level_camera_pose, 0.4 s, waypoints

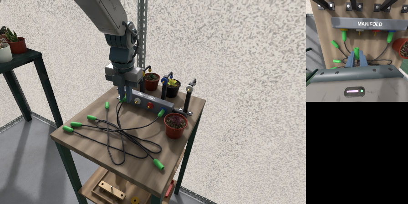R -72 386 523, 2 100 6, 94 0 -35, 14. Camera 477, 4 61 79, 100 -6 0
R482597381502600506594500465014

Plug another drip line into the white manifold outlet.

R486609384503600506589500454000
